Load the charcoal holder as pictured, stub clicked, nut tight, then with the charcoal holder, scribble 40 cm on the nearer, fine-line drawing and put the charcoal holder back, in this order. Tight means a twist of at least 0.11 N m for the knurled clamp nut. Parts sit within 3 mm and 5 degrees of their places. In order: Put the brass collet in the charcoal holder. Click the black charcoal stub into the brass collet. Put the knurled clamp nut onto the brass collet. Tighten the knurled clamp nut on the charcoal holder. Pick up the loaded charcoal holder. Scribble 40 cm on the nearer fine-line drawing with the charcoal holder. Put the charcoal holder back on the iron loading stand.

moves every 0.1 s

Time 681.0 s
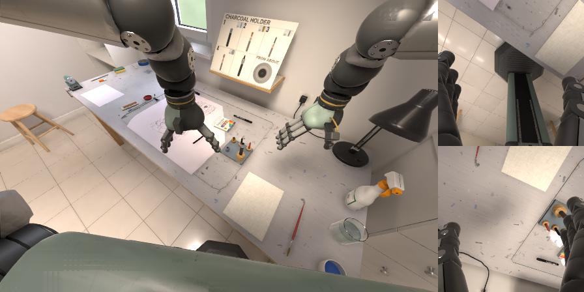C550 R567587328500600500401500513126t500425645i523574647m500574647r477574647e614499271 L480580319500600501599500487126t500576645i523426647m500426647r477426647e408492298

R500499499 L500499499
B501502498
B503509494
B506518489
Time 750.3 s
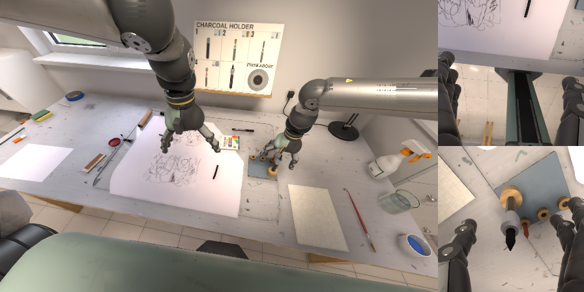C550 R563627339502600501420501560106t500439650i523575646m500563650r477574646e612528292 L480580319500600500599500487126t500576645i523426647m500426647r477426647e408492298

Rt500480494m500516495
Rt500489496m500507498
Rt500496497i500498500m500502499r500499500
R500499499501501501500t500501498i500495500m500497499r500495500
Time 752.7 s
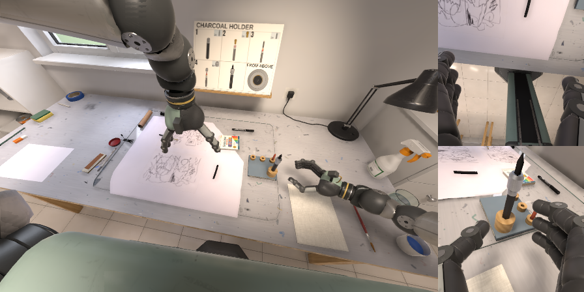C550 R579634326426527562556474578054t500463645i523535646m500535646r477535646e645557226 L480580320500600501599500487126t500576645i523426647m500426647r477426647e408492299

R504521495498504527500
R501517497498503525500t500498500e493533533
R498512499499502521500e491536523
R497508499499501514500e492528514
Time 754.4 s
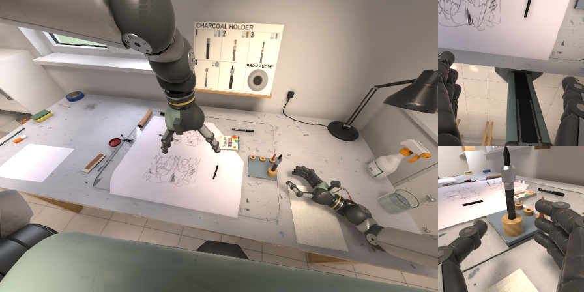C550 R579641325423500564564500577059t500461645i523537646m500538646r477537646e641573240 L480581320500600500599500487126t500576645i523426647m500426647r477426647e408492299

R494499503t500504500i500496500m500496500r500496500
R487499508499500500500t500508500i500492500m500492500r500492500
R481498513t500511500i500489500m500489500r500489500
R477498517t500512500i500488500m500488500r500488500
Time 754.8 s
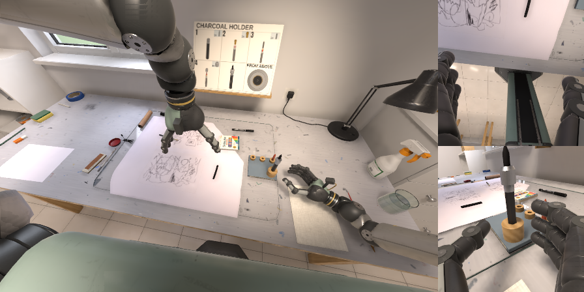C550 R575641329423500564564500577047t500466645i523531647m500531647r477531646e640574242 L480581320500600501599500487126t500576645i523426647m500426647r477426647e408492299

R476499518t500503500i500499500m500499500r500499500
R477499517t500510498i500495499m500495499r500495499
R480499515t500502500i500498500m500498500r500499500
R486499510t500504500i500495500m500495500r500496500
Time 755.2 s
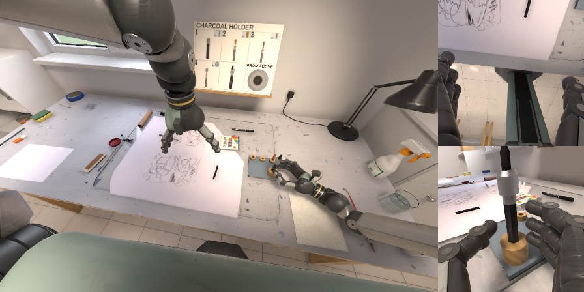C550 R565641336423500564564501577033t500475644i523525646m500525646r477525646e638577248 L480581320500600500599500487126t500576645i523426647m500426647r477426647e408492299

R493499505t500503501i500496501m500496501r500496501
R497499501t500504500i500496500m500496500
Rt500502500i500499500m500499500r500499500
Rt500508498i500496499m500496499r500496499
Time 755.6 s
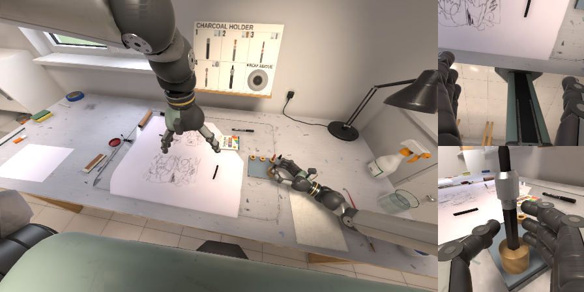C550 R564641338423500564564500577026t500477645i523521647m500521647r477522647e638578249 L480581320500600501599500487126t500576645i523426647m500426647r477426647e408492299

Rt500501500i500499500m500499500r500498500
Rt500504500i500495500m500495500r500495500
Rt500503501r500496500
Ri500495500m500495500r500495500
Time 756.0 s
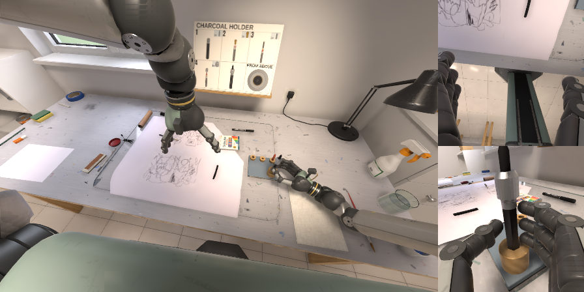C550 R564641338423500564564500577018t500482645i523517647m500517646r477517646e638578249 L480581320500600500599500487126t500576645i523426647m500426647r477426647e408492299

Rt500504500i500495500m500495500r500495500
Rt500505500i500495500m500495500r500495500
Rt500505500i500495500m500495500r500498500
Rt500505498i500498499m500498499r500497499
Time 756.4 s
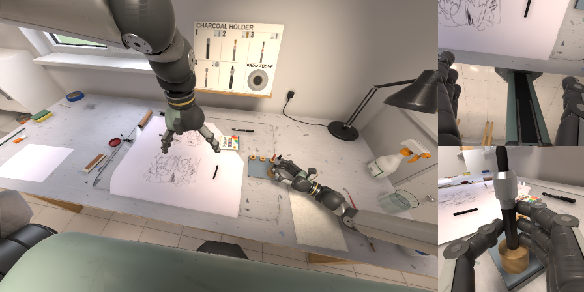C550 R564641338423500564564500577012t500484646i523513647m500514647r477515647e638578249 L480581320500600500599500487126t500576645i523426647m500426647r477426647e408492299

Rt500513494i500494497m500494497r500493497
Rt500521489i500490495m500489495r500489495
Rt500522489i500488495m500488495r500488495
Rm500487495r500487495
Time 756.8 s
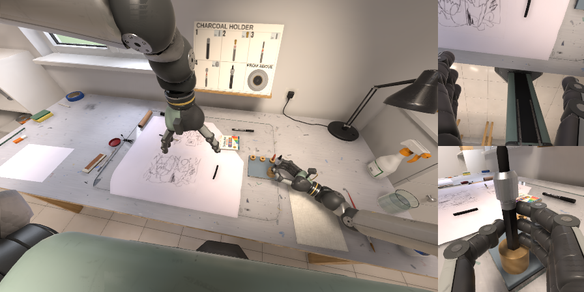C550 R564641338423500564564500577010t500486644i523513646m500513646r477514646e638578249 L480581320500600500599500487126t500576645i523426647m500426647r477426647e408492299

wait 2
Lt500494503i500503502m500503502r500503502
Lt500466510i500516506m500516506r500516506
Lt500432508i500538510m500538510r500538510
Lt500405492i500551508m500551508r500551508
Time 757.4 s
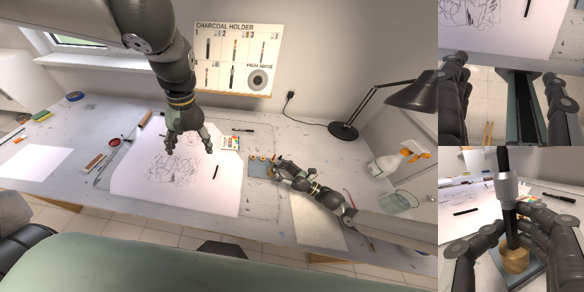C550 R564641338423500564564500577010t500486644i523513646m500513646r477514646e638578249 L480581320500600500599500487074t500539655i523447654m500447654r477447654e408492299

Lt500411479i500548504m500548504r500548504
Lt500439477i500531500m500531500r500531500
Li500515499m500515499r500515499
Lt500481488i500509499r500509499
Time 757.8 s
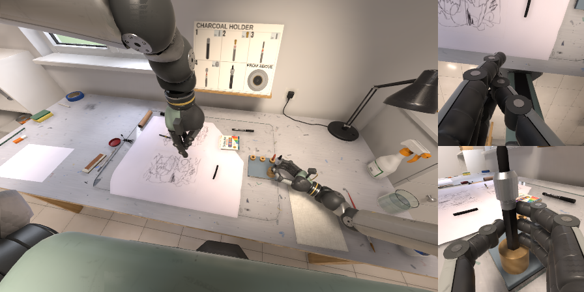C550 R564641338423500564564500577010t500486644i523513646m500513646r477514646e638578249 L480581320500600500599500487000t500479643i523485656m500469658r477485656e408492299

Lt500487490i500506499m500516499r500506499
Lt500488490e500504503
Lm500516499e499509508
Lt500486488m500515499e498512511
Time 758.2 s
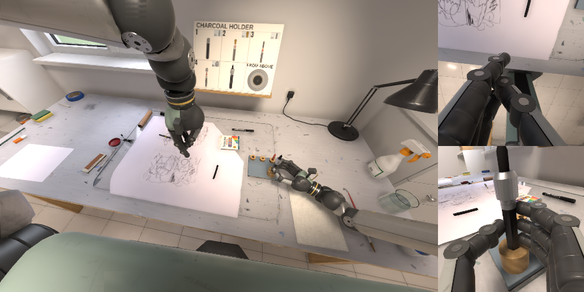C550 R564641338423500564564500577010t500486644i523513646m500513646r477514646e638578249 L480580320500600500599500487000t500481643i523490655m500469658r477490655e408494300

R499498499 Lt500485487m500513499e499512510
R499496499e500498503 L498500499500499500500t500485487m500513499
R499491499 L497501499501496499500t500485487m500512499e498499498
R499481499 L494504499501491499500t500483484m500514499e494495493
